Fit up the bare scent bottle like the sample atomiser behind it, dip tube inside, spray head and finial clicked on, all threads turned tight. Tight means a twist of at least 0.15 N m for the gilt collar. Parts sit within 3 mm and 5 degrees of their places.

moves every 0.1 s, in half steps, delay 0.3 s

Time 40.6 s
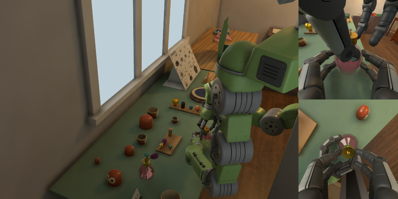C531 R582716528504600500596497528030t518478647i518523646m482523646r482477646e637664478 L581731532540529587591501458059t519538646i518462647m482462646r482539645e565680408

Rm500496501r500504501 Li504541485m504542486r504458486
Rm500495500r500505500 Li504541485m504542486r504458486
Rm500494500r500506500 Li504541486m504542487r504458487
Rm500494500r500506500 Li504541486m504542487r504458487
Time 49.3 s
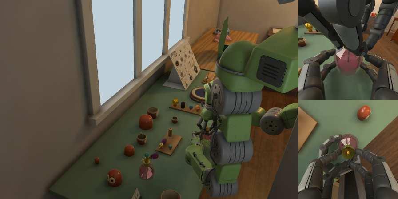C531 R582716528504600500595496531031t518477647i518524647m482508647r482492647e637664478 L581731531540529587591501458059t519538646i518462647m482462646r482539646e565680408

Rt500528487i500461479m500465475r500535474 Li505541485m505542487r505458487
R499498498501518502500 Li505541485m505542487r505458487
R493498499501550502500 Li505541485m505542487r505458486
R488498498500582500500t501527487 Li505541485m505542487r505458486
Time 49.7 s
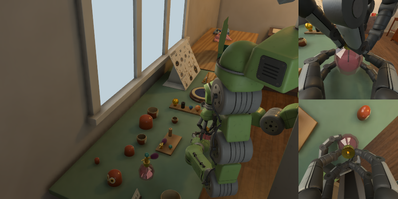C531 R582716528504600500595496531025t518480646i518521646m482505645r482495645e637664478 L581731532540529587591501458059t519538646i518462647m482462646r482539646e565680408

R486498502500604500500 Li505541485m505542487r505458487
R485498505500614500500 Li505541485m505542487r505458487
R487498510500618500500 Li505541485m505542487r505458487
R489498514500618500500 Li505541485m505542487r505458487
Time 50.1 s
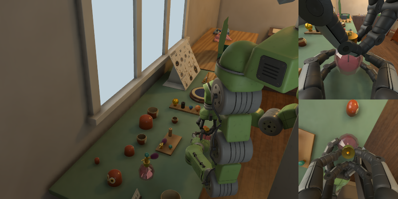C531 R580716528503600498599497486025t518480646i518521646m482505645r482496645e636665478 L581731532540529587591501458059t519538646i518462647m482462646r482539645e565680408

R491498515500618500500 Li505541485m505542487r505458487
R496498515500618500500 Li505541485m505542487r505458487
R500498515500618500500 Li505541485m505542487r505458487
R503498516498618501500 Li505541485m505542487r505458487
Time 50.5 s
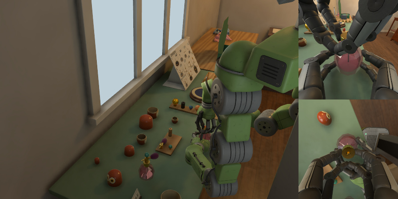C531 R577716530500600496552497415024t518481646i518521646m482505645r482496645e633668481 L581731532540529587591501458059t519538646i518462647m482462646r482539645e565680408

R506498515498618501500 Li505541485m505542487r505458487
R510498513497618499500 Li505541485m505542487r505458487
R513498510497616499500 Li505541485m505542487r505458487
R517498508500618500500 Li505541485m505542487r505458487
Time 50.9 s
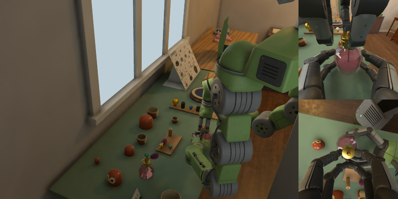C531 R577716534497600497467497406024t518481646i518521646m482505645r482496645e632671483 L581731532540529587591501458059t519538646i518462647m482462646r482539645e565680408

R519498503500618500500 Li505541485m505542487r505458487
R518498501498618501500 Li505541485m505542487r505458487
R518498497498618501500 Li505541485m505542487r505458487
R518498492500618500500 Li505541485m505542487r505458487
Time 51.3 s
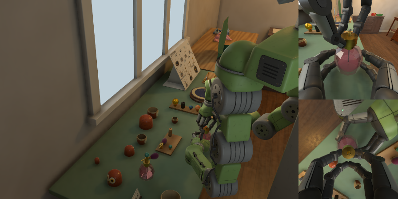C531 R580716537496600501406496466024t518481646i518521646m482505645r482496645e633674483 L581731531540529587591501458059t519538646i518462646m482462646r482539646e565680408

R515498489500618500500 Li505541485m505542487r505458487
R512498488499608503500 Li505541485m505542487r505458487
R510498487499596503500 Li505541485m505542487r505458487
R507498491500568500500 Li505541485m505542487r505458487
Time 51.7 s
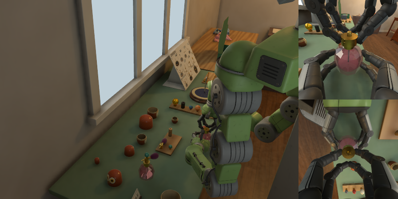C531 R584716536498600504414496551024t519481646i518521646m482505645r482496645e635677481 L581731531540529587591501458059t519538646i518462646m482462646r482539646e565680408

R502498495500532500500 Li505541485m505542487r505458487
Li505541485m505542487r505458487
Li505541485m505542487r505458487
Li505541485m505542487r505458487
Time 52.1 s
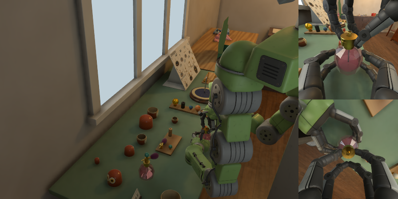C531 R586716534499600505459495591024t519481646i518521646m482505645r482496645e637678479 L581731531540529587591501458059t519538646i518462646m482462646r482539646e565680408

Li505541485m505542487r505458487
Li505541485m505542487r505458487
Li505541485m505542487r505458487
Ri501462479 Li505541485m505542487r505458487
Li505541485m505542487r505458487
Ri501462479 Li505541485m505542487r505458487
Ri501462479 Li505541485m505542487r505458487
Rt500520492i501470486m500473483r500527483 Li505541485m505542487r505458487
R499496498500496500500t500507498i500489497m500490496r500510496 Li505541485m505542487r505458487
R500496500500490500500t500499500i500501500m500501500r500499500 Li505541485m505542487r505458487
R498498501500478500500i500501500 Li505541485m505542487r505458487
R497498503500460500500t500499499i500501499m500501499r500499499 Li505541485m505542487r505458487
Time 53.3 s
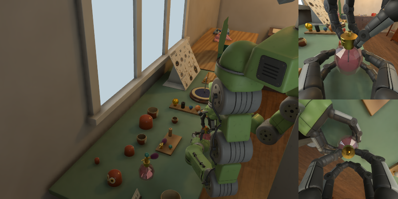C531 R585716534499600505459495591025t519480646i518521646m482505645r482495645e637678479 L581731532540529587591501458059t519538646i518462646m482462646r482539646e565680408

R495500509500428500500t500499499i500501499m500501499r500499499 Li505541485m505542487r505458487
R491500510500400500500t500495500i500505500m500507500r500493500 Li505541485m505542487r505458487
R486500508500386500500t500491501i500508501m500516501r500484501 Li505541485m505542487r505458487
R485500505500382500500t500493501i500506501m500517501r500482501 Li505541485m505542487r505458487
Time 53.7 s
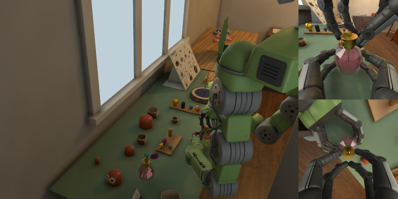C531 R585716535498600504438495579030t519477646i518524646m482508646r482493646e637678479 L581731532540529587591501458059t519538646i518462646m482462646r482539646e565680408

R484500503500384500500t500498501i500501500m500513501 Li505541485m505542487r505458487
R484498498502384499500t500502500i500498500 Li505541485m505542487r505458487
R484498494502382499500t500503500i500497500 Li505541485m505542487r505458487
R484500489500382500500 Li505541485m505542487r505458487
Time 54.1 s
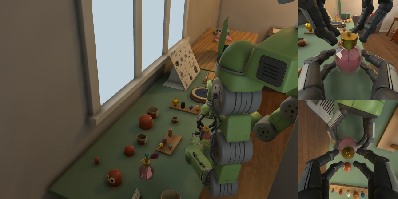C531 R582716537496600501400496505044t519470647i518530647m482522646r482478646e635676482 L581731532540529587591501458059t519538646i518462646m482462646r482539646e565680408

R486500489500382500500 Li505541485m505542487r505458487
R489498485500382500500 Li505541485m505542487r505458487
R495498483500384500500 Li505541485m505542487r505458487
R498498481501382502500 Li505541485m505542487r505458487
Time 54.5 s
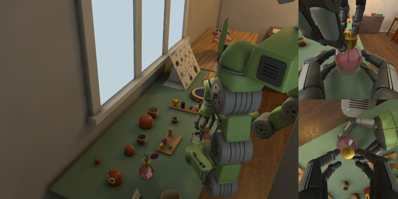C531 R578716535496600498433496426039t519473647i518527647m482527647r482474646e633674483 L581731532540529587591501458059t519538646i518462646m482462646r482539646e565680408

R501500482501382502500 Li505541485m505542487r505458487
R505500481502384499500 Li505541485m505542487r505458487
R510500483502382499500 Li505541485m505542487r505458487
R513498485500382500500 Li505541485m505542487r505458487
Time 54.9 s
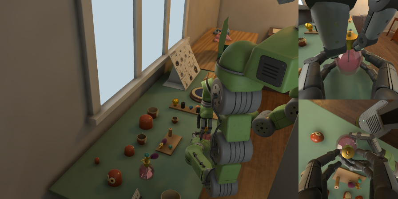C531 R577716532499600496515496401039t519473647i518527647m482527647r482473646e632671483 L581731532540529587591501458059t519538646i518462646m482462646r482539646e565680408

R514500487500384500500 Li505541485m505542487r505458487
R516500491500384500500 Li505541485m505542487r505458487
R518500497500382500500 Li505541485m505542487r505458487
R520498500500382500500 Li505541485m505542487r505458487
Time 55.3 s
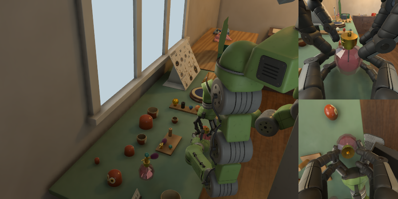C531 R579716529502600497586497449039t519473647i518527647m482527647r482473646e634668481 L581731532540529587591501458059t519538646i518462646m482462646r482539646e565680408

R519498503500384500500 Li505541485m505542487r505458487
R515500504500392500500 Li505541485m505542487r505458487
R509500505502432499500 Li505541485m505542487r505458487
R503500503502476499500 Li505541485m505542487r505458487
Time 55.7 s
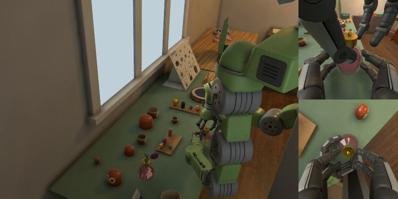C531 R583716528504600500594496534039t519473647i518527647m482527647r482473646e637665478 L581731532540529587591501458059t519538646i518462646m482462646r482539646e565680408

Li505541485m505542487r505458487
Li505541485m505542487r505458487
Li505541485m505542487r505458487
Li505541485m505542487r505458487
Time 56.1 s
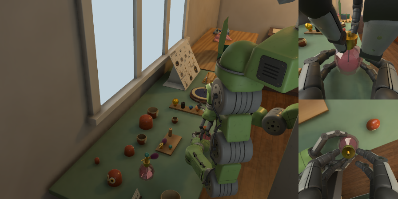C531 R584716529504600502572496569039t519473647i518527647m482527647r482473646e639663476 L581731532540529587591501458059t519538646i518462646m482462646r482539646e565680408

Rt500505500i500495500m500495500r500505500 Li505541485m505542487r505458487
Li505541485m505542487r505458487
Rt500505500i500495500m500495500 Li505541485m505542487r505458487
Rt500505500i500495500m500495500r500505500 Li505541485m506542487r505458487
Rt500505500i500499500m500495500 Li505541485m506542487r505458487
Rt500500499m500495500r500505500 Li505541485m506542487r505458487
Rt500499499i500500499m500495500r500505500 Li505541485m506542487r505458487
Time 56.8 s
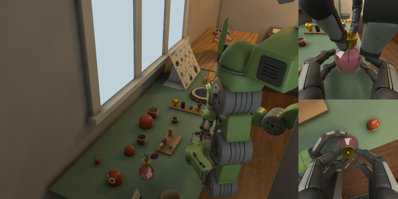C531 R584716529504600502573496569030t519478647i518523647m482522647r482478646e638663476 L581731532540529587591501458059t519538646i518462646m482462646r482539646e565680408

Rm500495500r500505500 Li505541485m506542487r505458487
Rm500495500r500505500 Li505541485m506542487r505458487
Rm500495500r500505500 Li505541485m506542487r505458487
Rm500495500r500505500 Li505541485m506542487r505458487
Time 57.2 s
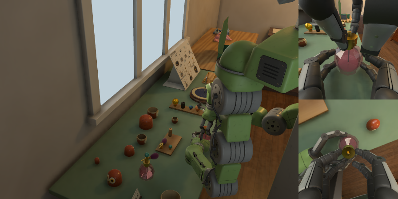C531 R584716529504600502573496569030t519478646i518524647m482516647r482483646e638663476 L581731532540529587591501458059t519538646i518462646m482462646r482539646e565680408

Rm500495500r500505500 Li505541485m506542487r505458487
Rm500495500r500505500 Li505541485m506542487r505458487
Rt500499500m500495500r500505500 Li505541485m506542487r505458487
Rt500504499i500493498m500493497r500506497 Li505541485m506542487r505458487
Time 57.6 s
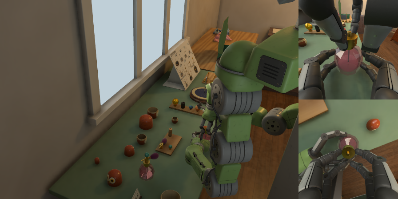C531 R584716529504600502573496569030t519478646i518524647m482511647r482489647e638663476 L581731532540529587591501458059t519538646i518462646m482462646r482539646e565680408

Rt500515495i500477492m500479488r500520489 Li505541485m506542487r505458487
Rt500525489i500465483m500468477r500532478 Li505541485m506542487r505458487
Rt500527487i500462480m500465474r500535475 Li506541485m506542487r505458487
R498498496500518500500t500527487i500462480m500465475 Li506541485m506542487r506458487
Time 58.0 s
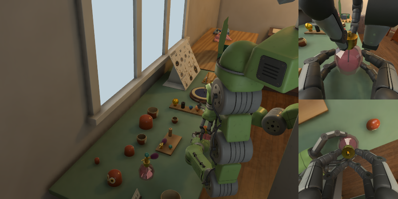C531 R584716529504600502573496569028t519479646i518522646m482506647r482494646e638663476 L581731531540529587591501458059t519538646i518462646m482462646r482539646e565680408

R493498494500552500500 Li506541485m506542487r506458487
R489498494501582502500 Li506541485m506542487r506458487
R485498496501602502500 Li506541485m506542487r506458487
R483498496498614501500 Li506541485m506542487r506458487
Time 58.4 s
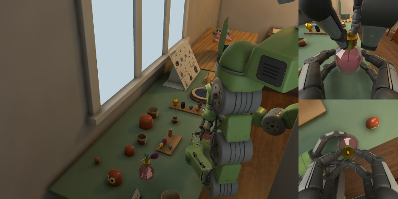C531 R584716529504600502580496560024t519480646i518521646m482504645r482495645e638663477 L581731531540529587591501458059t519538646i518462646m482462646r482539646e565680408

R483498501498618501500 Li506541485m506542487r506458487
R485498505500618500500 Li506541485m506542487r506458487
R486498508500616500500 Li506541485m506542487r506458487
R488498512500618500500 Li506541485m506542487r506458487
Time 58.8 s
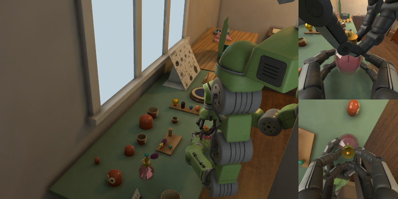C531 R580716528503600498599497487024t519481645i518521646m482504645r482495645e636666479 L581731531540529587591501458059t519538646i518462646m482462646r482539646e565680408

R491498515500618500500 Li506541485m506542487r506458487
R496498515500618500500 Li506541485m506542487r506458487
R500498515500618500500 Li506541485m506542487r506458487
R503498516498618501500 Li506541485m506542487r506458487
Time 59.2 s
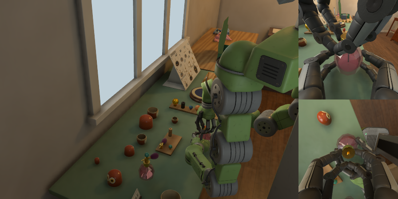C531 R577716530500600496552497415024t519481645i518521646m482504645r482495645e633669481 L581731532540529587591501458059t519538646i518462646m482462646r482539646e565680408

R506498515498618501500 Li506541485m506542487r506458487
R510500513497618499500 Li506541485m506542487r506458487
R513500510497618499500 Li506541485m506542487r506458487
R516498506500618500500 Li506541485m506542487r506458487
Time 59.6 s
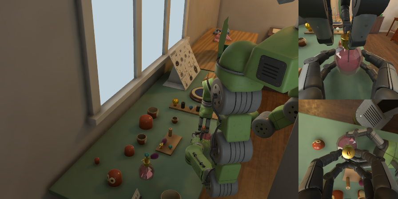C531 R577716534497600497467496406024t519481645i518521646m482504645r482495645e632672483 L581731532540529587591501458059t519538646i518462646m482462646r482539645e565680408

R517498504500618500500 Li506541485m506542487r506458487
R518500501498618501500 Li506541485m506542487r506458487
R519498498498618501500 Li506541485m506542487r506458487
R517498495500610500500 Li506541485m506542487r506458487
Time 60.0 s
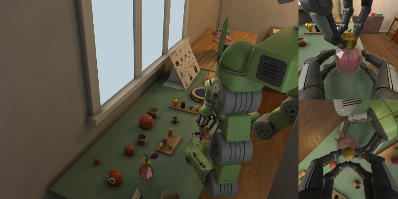C531 R580716537496600501406496466024t518481645i518521646m482504645r482495645e633675483 L581731531540529587591501458059t519538646i518462646m482462646r482539646e565680408

R512498493500596500500 Li506541485m506542487r506458487
R508498492500568500500 Li506541485m506542487r506458487
R505498496500532500500 Li506541485m506542487r506458487
Li506541485m506542487r506458487
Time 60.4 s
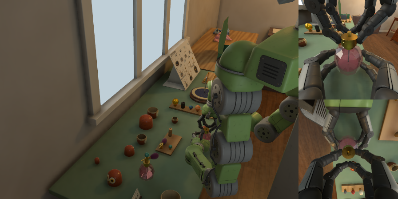C531 R584716536497600503412496547024t518481645i518521646m482504645r482495645e635677481 L581731531540529587591501458059t519538646i518462646m482462646r482539646e565680408

Rt500525489i500461479 Li506541485m506542487r506458487
Li506541485m506542487r506458487
R503498497500526500500 Li506541485m506542487r506458487
R507498491501572502500 Li506541485m506542487r506458487
R508498488501578502500 Li506541485m506542487r506458487
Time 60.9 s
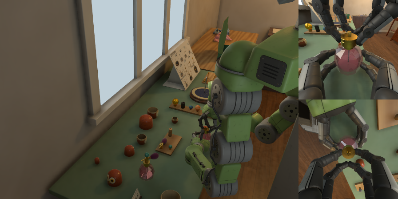C531 R584716536498600504425496566024t518481645i518521646m482504645r482495645e636677480 L581731532541529587590501457059t519538646i518462646m482462646r482539645e565680408

R503498492500542500500 Li506541485m506542487r506458487
R501500497 Li506541485m506542487r506458487
R502500499498502501500 Li506541485m506542487r506458487
Li506541485m506542487r506458487
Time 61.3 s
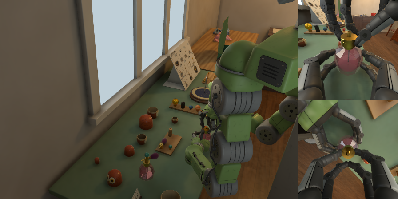C531 R585716534499600505454495589024t517481646i518520646m482504645r482495645e637678479 L581731531541529587590501457059t519538646i518462647m482462646r482539645e565680408

Li506541485m506542487r506458487
Li506541485m506542487r506458487
Li506541485m506542487r506458487
Li506541485m506542487r506458487
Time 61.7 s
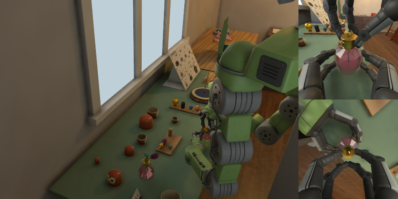C531 R585716534499600504459496591024t517481646i518520646m482504645r482495645e637678479 L581731531541529587590501457059t519538646i518462647m482462646r482539645e565680408

R501500497t501526488i499462479 Li506541485m506542487r506458487
Ri499462479 Li506541485m506542487r506458487
Ri499462479 Li506541485m506542487r506458487
Ri498462479 Li506541485m506542487r506458487
R502500499500504500500i498462479 Li506541485m506542487r506458487
R501500497500516500500i498462479 Li506541485m506542487r506458487
R502500495500526500500i498462479 Li506541485m506542487r506458487
R502500495500520500500t502525488i498462479 Li506541485m506542487r506458487
R501500497i498462479 Li506541485m506542487r506458487
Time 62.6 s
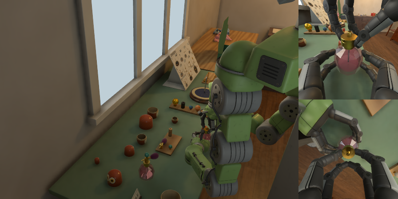C531 R586716534499600504461496592024t517481646i518521646m482504645r482495645e637678479 L581731531541529587590501457059t519538646i518462647m482462646r482539645e565680408

R502500499500504500500i498462479 Li506541485m506542487r506458487
Ri498462479 Li506541485m506542487r506458487
Ri498462479 Li506541485m506542487r506458487
Rt501520492i498470486m500473483r500527483 Li506541485m506542487r506458487
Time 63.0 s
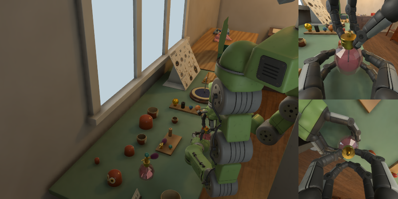C531 R586716533500600504470496595024t518481646i518521646m482504645r482495645e637678479 L581731531541529586590501457059t519538646i518462647m482462646r482539645e565680408

Rt500507498i499489497m500490496r500510496 Li506541485m506542487r506458487
R499498498t500499500i500500501m500501500r500499500 Li506541485m506542487r506458487
Rt500499500i500501500 Li506541485m506542487r506458487
R502494499t500498499i500501499m500501499r500499499 Li506541485m506542487r506458487
R500478500t500498499i500501499m500501499r500499499 Li506541485m506542487r506458487
R495458498500498500500t500494500i500504499m500507500r500493500 Li506541485m506542487r506458487
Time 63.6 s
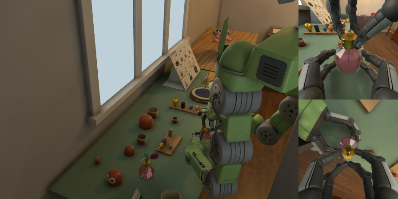C531 R586716533500600504471496596027t518480646i518522647m482506646r482493646e637678479 L581731531541529586590501457059t519538646i518462647m482462646r482539645e565680408

R476444491500492500500t500492501i500508500m500516501r500484501e481464512 Li506541485m506542487r506458487e500502500
R458440488499480498500i500505500m500518501r500483501e475446513 Li506541485m506542487r506458487e500504500
R457460486499448498500t501498501i500501501e480444509 Li506541485m506542487r506458487e500504500
R463482490499416498500t501502500i500497500e488456503 Li506541485m506542487r506458487e500504500
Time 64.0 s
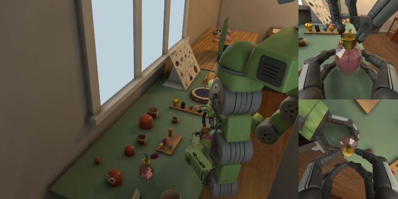C531 R585712533500600504471496596033t518476645i518525646m482508645r482491645e636677480 L581731532540529587591501458059t519538646i518462646m482462646r482539645e565680408

R458496488499400498500m500503500r500497500e483470505 Li506541485m506542487r506458487e500504500
R448504486499398498500t500502500 Li506541485m506542487r506458487
R438508483499398498500 Li506541485m506542487r506458487
R433510481499398498500 Li506541485m506542487r506458487
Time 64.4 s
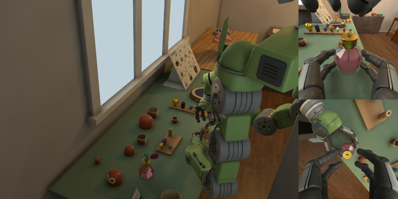C531 R577703531500600503438497578042t518471647i518529647m482525646r482474646e632666482 L581731532540529587591501458059t519538646i518462646m482462646r482539646e565681408

R432510479499398498500 Li506541485m506542487r506458487
R435510480499398498500 Li506541485m506542487r506458487
R435510480500398500500 Li506541485m506542487r506458487
R435510480500398500500 Li506541485m506542487r506458487
